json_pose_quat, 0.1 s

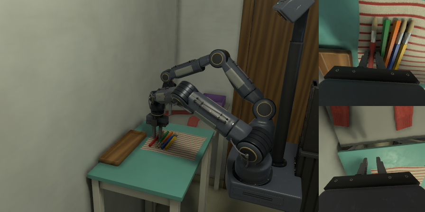R 598 -270 75, 0 0 -100, -100 0 0, 26. L 572 -59 17, 0 1 -100, -100 0 0, 22. Base. Camera 21 1272 744, 35 -87 -36, -92 -38 1
{"right": {"position": [0.598, -0.270, 0.075], "rotation": [0.001, 0.709, -0.706, 0.001], "gripper": 0.026}, "left": {"position": [0.572, -0.059, 0.017], "rotation": [0.002, -0.708, 0.706, 0.002], "gripper": 0.022}, "base": [0.000, 0.000, 0.000]}

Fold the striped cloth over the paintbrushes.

{"right": {"position": [0.599, -0.247, 0.075]}, "left": {"position": [0.573, -0.055, 0.047], "rotation": [-0.001, -0.708, 0.706, -0.001], "gripper": 0.026}}
